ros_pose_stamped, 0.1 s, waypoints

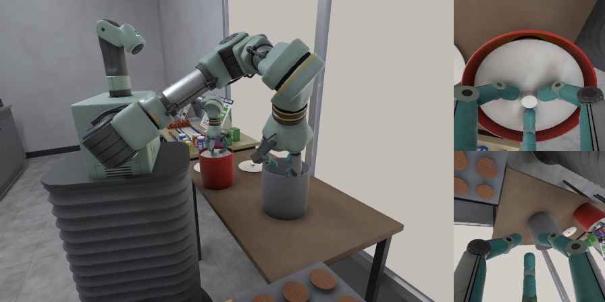R 429 -309 365, 17 47 -87, -14 88 45, 28, tips 0 -22 146, 19 11 147, -19 11 147. L 335 339 158, -2 0 -100, -40 -91 0, 29, tips 0 21 132, 20 -12 133, -20 -12 132. Base. Camera 229 -796 589, 13 93 -34, 99 -15 -3
right_pose: {position: {x: 0.4285, y: -0.3089, z: 0.3647}, orientation: {x: -0.047, y: 0.965, z: 0.239, w: 0.100}}
right_gripper: {position: 0.0279}
right_thumb: {thumb_x: 0.0000, thumb_y: -0.0218, thumb_z: 0.1464}
right_index: {index_x: 0.0190, index_y: 0.0112, index_z: 0.1469}
right_middle: {middle_x: -0.0190, middle_y: 0.0112, middle_z: 0.1470}
left_pose: {position: {x: 0.3353, y: 0.3390, z: 0.1584}, orientation: {x: 0.978, y: -0.207, z: -0.009, w: 0.000}}
left_gripper: {position: 0.0291}
left_thumb: {thumb_x: 0.0000, thumb_y: 0.0212, thumb_z: 0.1322}
left_index: {index_x: 0.0203, index_y: -0.0116, index_z: 0.1327}
left_middle: {middle_x: -0.0199, middle_y: -0.0117, middle_z: 0.1323}
base: {forward: 0.0000, left: 0.0000, turn_left: 0.000}

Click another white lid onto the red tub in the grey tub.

right_pose: {position: {x: 0.4278, y: -0.3094, z: 0.3649}, orientation: {x: -0.047, y: 0.964, z: 0.241, w: 0.099}}
right_gripper: {position: 0.0285}
right_index: {index_x: 0.0193, index_y: 0.0114, index_z: 0.1470}
right_middle: {middle_x: -0.0193, middle_y: 0.0115, middle_z: 0.1471}
left_pose: {position: {x: 0.3351, y: 0.3388, z: 0.1586}, orientation: {x: 0.978, y: -0.207, z: -0.012, w: -0.003}}
left_gripper: {position: 0.0249}
left_thumb: {thumb_x: 0.0000, thumb_y: 0.0222, thumb_z: 0.1322}
left_index: {index_x: 0.0193, index_y: -0.0116, index_z: 0.1327}
left_middle: {middle_x: -0.0209, middle_y: -0.0117, middle_z: 0.1322}
